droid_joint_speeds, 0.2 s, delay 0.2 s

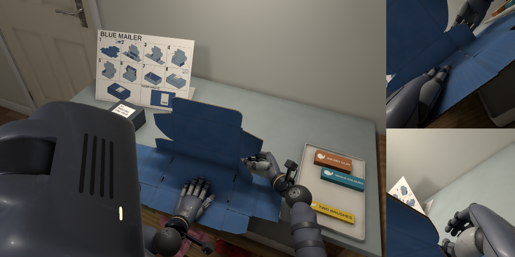R joints 26 32 -28 85 94 -34 28, 616 -104 868, 5 97 -23, 100 -6 -7, 12, tips 16 36 123, 21 63 126, 4 64 125, -12 63 122, -27 66 109. L joints 18 16 -73 110 -41 -83 77, 437 -12 744, 46 0 -89, -89 -4 -46, 31, tips 56 -104 75, 25 -145 95, 1 -155 100, -18 -146 95, -40 -123 84. Torso joints 642. Base. Camera -27 -184 1601, 67 28 -69, 40 -92 1

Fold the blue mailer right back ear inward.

[0.07, 0.02, -0.12, -0.05, 0.02, 0.08, 0.06, 0.61, -0.004, -0.009, -0.004, 0.000, 0.000, 0.000, 0.000, 0.000, 0.000, 0.000, 0.000, 0.000, 0.000, 0.000, 0.000, 0.00, -0.01, 0.00, -0.01, -0.01, 0.00, 0.00, 0.84, 0.012, 0.002, -0.002, 0.000, 0.000, 0.000, 0.002, -0.001, 0.005, 0.000, 0.000, 0.000, -0.001, 0.002, 0.010, 0.003, 0.000, 0.000, 0.00]
